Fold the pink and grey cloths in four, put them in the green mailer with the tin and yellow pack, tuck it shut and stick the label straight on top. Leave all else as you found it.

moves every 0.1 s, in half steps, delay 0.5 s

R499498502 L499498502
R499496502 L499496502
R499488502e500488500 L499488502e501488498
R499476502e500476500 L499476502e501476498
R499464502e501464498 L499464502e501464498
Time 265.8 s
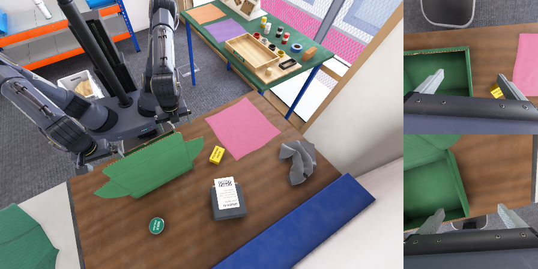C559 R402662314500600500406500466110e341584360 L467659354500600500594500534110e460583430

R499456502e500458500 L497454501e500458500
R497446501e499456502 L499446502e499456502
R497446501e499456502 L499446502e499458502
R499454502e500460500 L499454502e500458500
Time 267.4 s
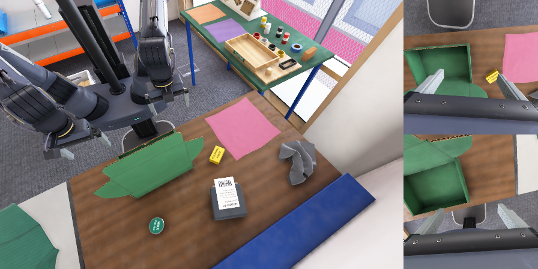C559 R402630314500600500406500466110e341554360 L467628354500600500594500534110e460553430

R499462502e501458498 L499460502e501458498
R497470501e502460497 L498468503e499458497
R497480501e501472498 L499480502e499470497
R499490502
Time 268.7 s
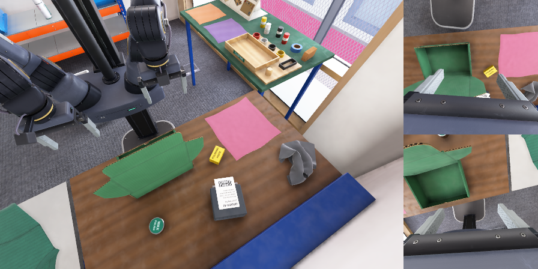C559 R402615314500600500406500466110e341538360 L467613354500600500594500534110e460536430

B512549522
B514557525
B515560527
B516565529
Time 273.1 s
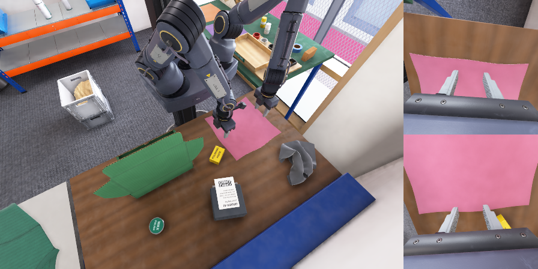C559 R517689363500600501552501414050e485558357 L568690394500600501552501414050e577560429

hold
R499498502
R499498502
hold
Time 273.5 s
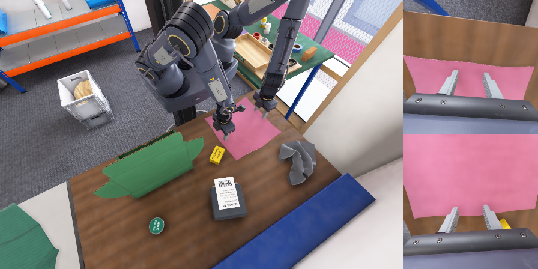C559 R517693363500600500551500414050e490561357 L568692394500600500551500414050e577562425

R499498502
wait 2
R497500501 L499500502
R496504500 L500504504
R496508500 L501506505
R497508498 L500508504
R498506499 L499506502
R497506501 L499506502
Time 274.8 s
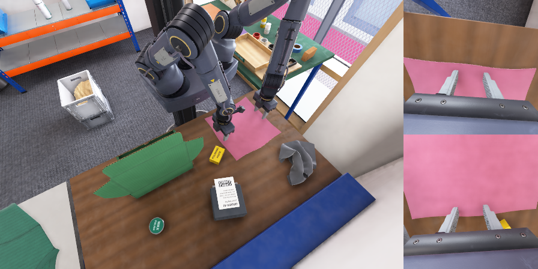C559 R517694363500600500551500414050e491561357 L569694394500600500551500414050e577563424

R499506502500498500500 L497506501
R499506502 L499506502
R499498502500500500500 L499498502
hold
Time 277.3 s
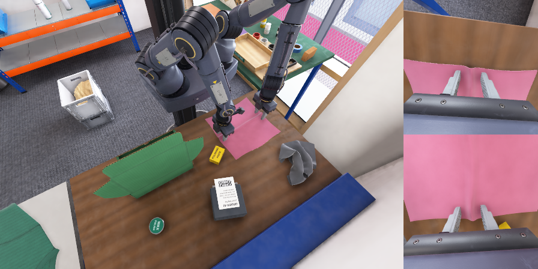C559 R517696363500600500552500414040e493563358 L569696394500600500552500414041e577565422

R497504501500500500490 L499506502500500500491
R497504501500500500490 L499506502500500500493
R497504501500500500490
R497504501500500500490
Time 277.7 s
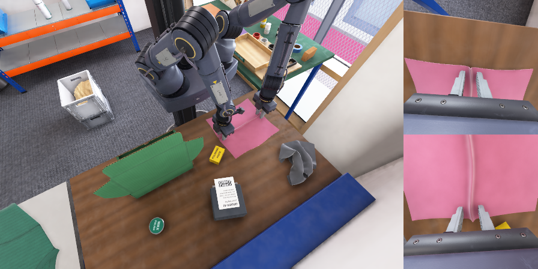C559 R517696363500600500552500415030e493563358 L569696394500600500552500414022e577565422

R499504502500500500494
R499504502500500500494
hold
hold
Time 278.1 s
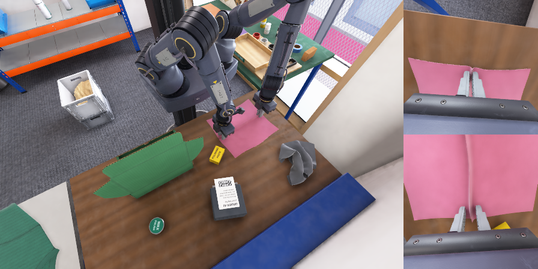C559 R517696363500600500552500415021e493563358 L569696394500600500552500415005e577565422

hold
hold
hold
hold
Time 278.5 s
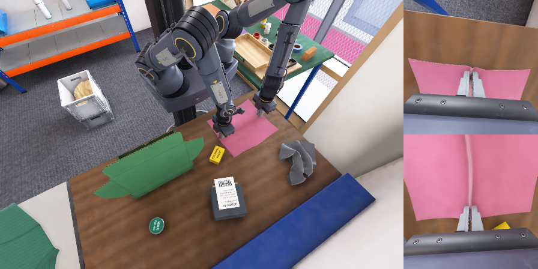C559 R517696363500600499552500415004e493563358 L569696394500600500552500415005e577565422

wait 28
R496498502 L499500502
R497466505 L499468506
R496430507 L497432510500500500495
R493410512 L493410512
R491410518 L492408516
R494412522 L494410522
R494416525500500500500 L494416525
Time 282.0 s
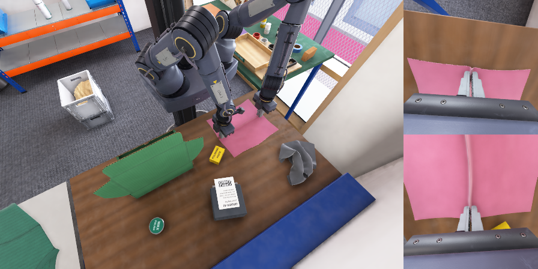C559 R517694363499600500552500415003e491561358 L569694394500600500552500415004e577563424

R493414526 L493414526
R492420528 L492420525
R496452518 L494452517
R499484506 L497484505
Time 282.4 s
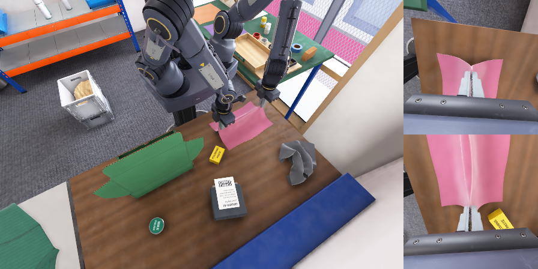C559 R516675366500600500552500415003e476549361 L568675398500600500552500415002e574551441

hold
hold
hold
hold
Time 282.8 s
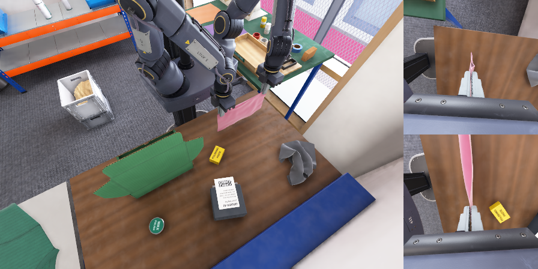C559 R515659372500600499552499415003e463542367 L566660403500600500552500415002e568543456

R497500501
R495500501 L499500502
hold
hold
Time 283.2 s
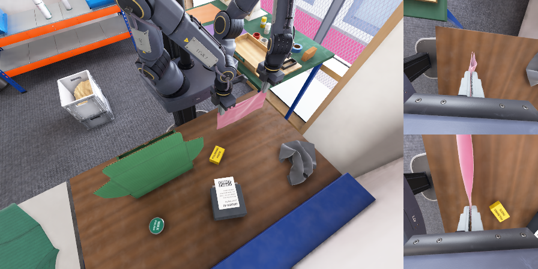C559 R515659371500600500552500415003e463542367 L566660402500600500552500415002e568543455

hold
hold
R511524481 L509522482
R524548461 L521546461
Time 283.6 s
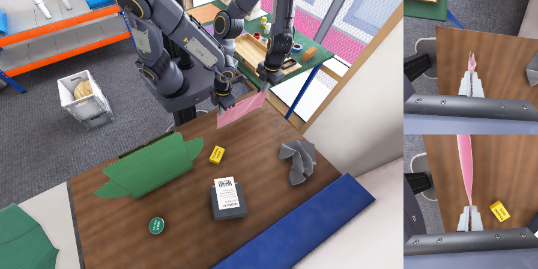C559 R514660371500600500552500415003e463542367 L566660402500600500552500415002e568543456

R529560448 L530560450
R528558449 L530558450
R528558449 L529558448
R530560446 L532560447498500499500
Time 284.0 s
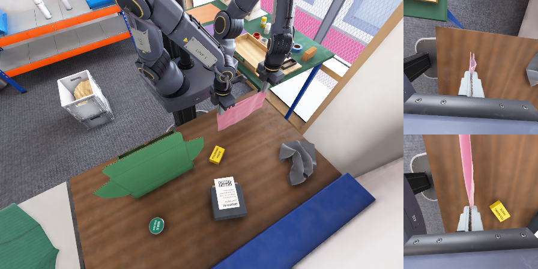C559 R515660371500600500552500415003e463542367 L567660402500600500552500415002e568543456

R534560441 L534560444
R533554443 L534554444
R533550443 L533550443
R530542446 L530542446
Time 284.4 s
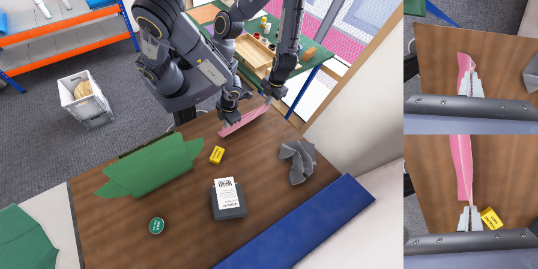C559 R521673360499600500552500415003e474550359 L573673392500600501552501415002e575551442

R529536448 L529536448
R528532449498500499517 L530532450498500499518
R521520466 L521518466
R510504483500500500537 L510504483500500500538
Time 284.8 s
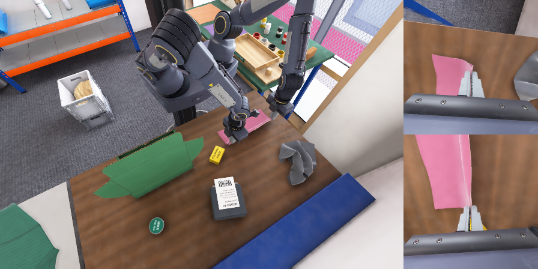C559 R529685348500600500552500415003e483561351 L581685379500600500552500415002e581564429

R505496491 L505498491
R504498493 L502498492
R502500497 L501498494
hold
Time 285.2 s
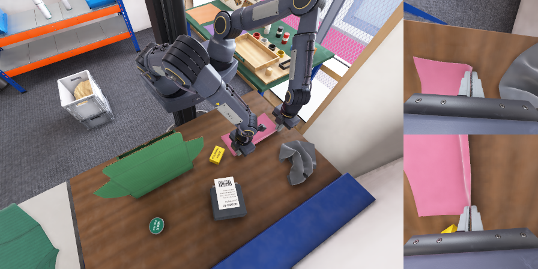C559 R535693337499600500552500415003e487572345 L587693368500600500552500415002e585575421

hold
hold
hold
hold
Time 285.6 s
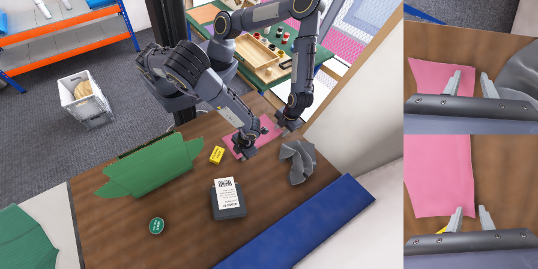C559 R537693335499600500552500415039e487574344 L589693366500600500552500415040e585577420

R506468501498510499500 L507466500
R513442506498522499503 L516438496
R517448522501538498500 L522436502
R518474539501554498506 L525456513500500500503
R520486547500564500500 L529466518
R523488551500566500503 L528468519500500500505
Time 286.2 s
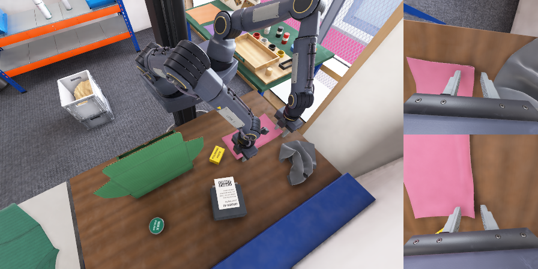C559 R537693334499600500551500414040e488574344 L589693366500600500552500415040e585577420

R521488550500566500500 L528468519
R520488552500568500503 L528466519500500500506
R520488552500568500500 L528466519
R520488552500568500500 L528468519
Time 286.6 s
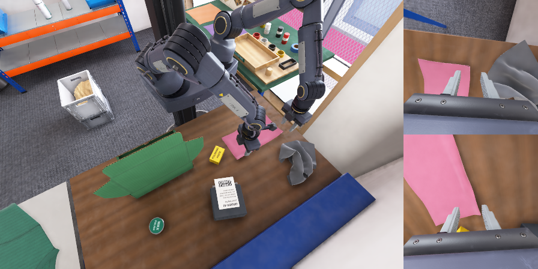C559 R541684340501600499521499402046e488567349 L594681367500600500552500415040e585572425

R520488552501568498500 L529466518
R521488550501568498505 L528466519500500500503
R519488549500566500500 L526466518
R519488546500562500500 L526470518
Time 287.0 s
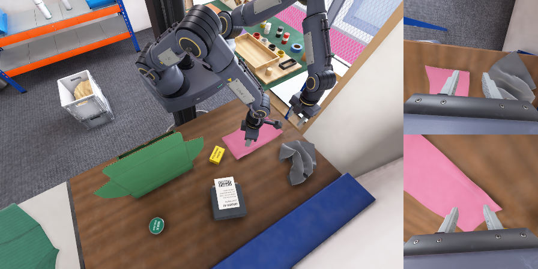C559 R546681352500600499466499406051e497562362 L601674371500600500552500415047e587568433

R512492531500540500500 L517480510
R503496511
hold
hold
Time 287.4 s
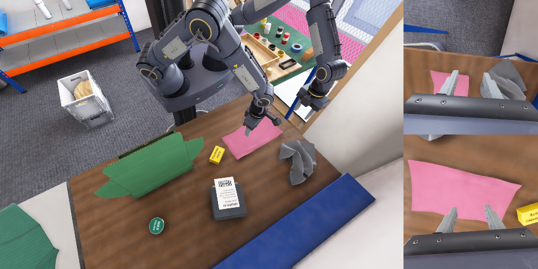C559 R550679361500600499429500429056e501560371 L607668375500600500552500415050e587565437

hold
hold
R503528495501502498500
R507558488501504498500
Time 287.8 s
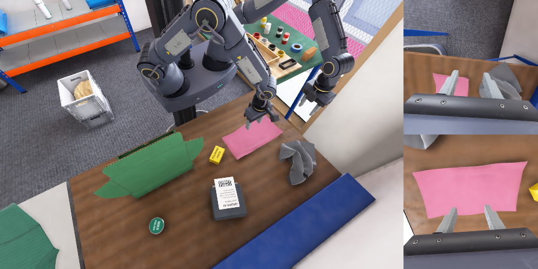C559 R553678367500600499414499448056e504559379 L610664376499600500552500415050e587564439

R509574485502504501500 L497498501
R508570486500504500500
R504552493
R499532497
R498516499
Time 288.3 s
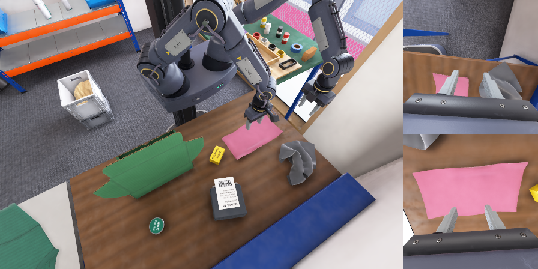C559 R553680366500600500414500448056e505561378 L610664377500600500552500415050e587564439

R498506499
hold
hold
hold
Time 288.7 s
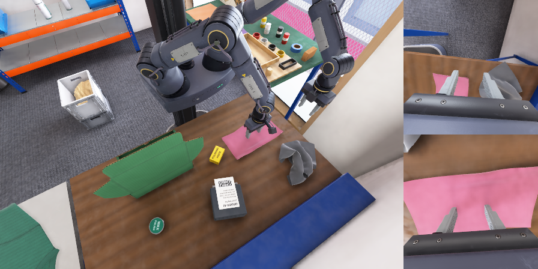C559 R555695364500600500413500451056e512571375 L610664376499600500552500415050e587564440

R497504501500500500490
R497504501500500500490
R497504501500500500490
R497504501500500500490
R496504500500500500490
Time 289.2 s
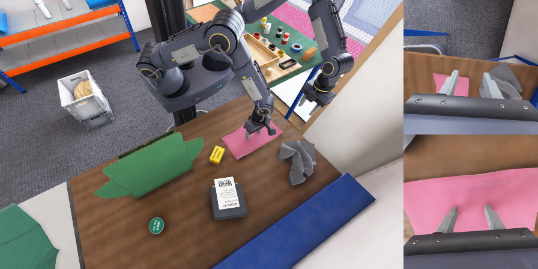C559 R555696363500600500413500451056e513573375 L610664377500600500552500415050e587564439

R496504500500500500490
R495504501500500500490
R496504502500500500490
R496504502500500500490
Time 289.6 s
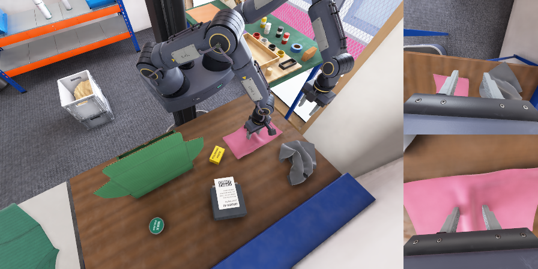C559 R556696363500600500413500451047e513573375 L610664377499600500552500415050e587564439

R496504502500500500490
R495504501500500500490
R495504501502500501491
R495504501502500501494
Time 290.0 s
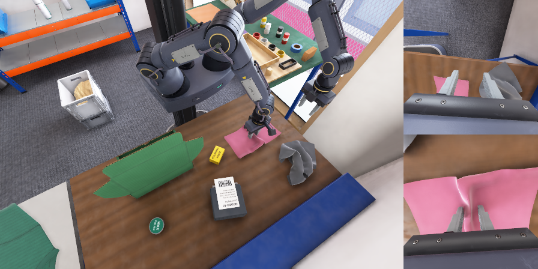C559 R556696363500600500413500451028e513573375 L610664377499600500552500415050e587564439

R495504501500500500495
R493504500
hold
hold
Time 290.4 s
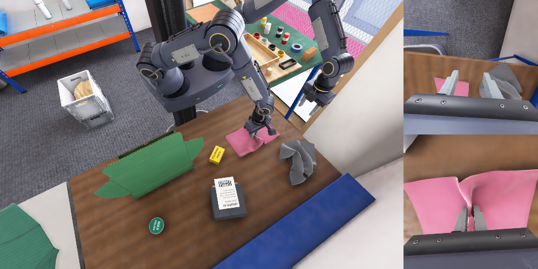C559 R556696363500600500413500451011e513573375 L610664377499600500552500415050e587564439

R493504500500500500490
hold
hold
hold
hold
